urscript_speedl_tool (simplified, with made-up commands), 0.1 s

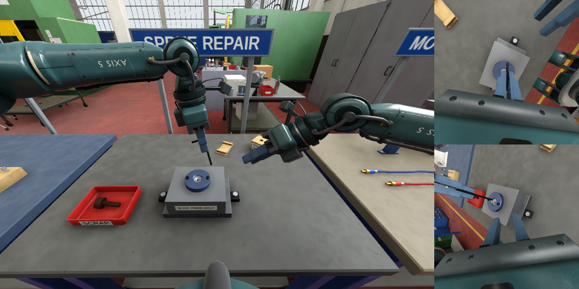R 90 250 296, -67 71 21, 69 49 53, 27. L -36 226 320, 16 99 0, 20 -4 -98, 4. Base. Head 0 34. Camera 442, 0 57 82, 100 0 0

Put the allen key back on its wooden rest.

right: speedl(in_tool([0.031, -0.005, -0.001, -0.12, -0.14, 0.68]), a=5)
right: rq_move(192)
left: speedl(in_tool([0.010, -0.013, -0.023, -0.04, 0.36, -0.85]), a=5)
left: rq_move(255)
set_base([0.000, 0.000, 0.00])
set_head([0.00, 0.00])
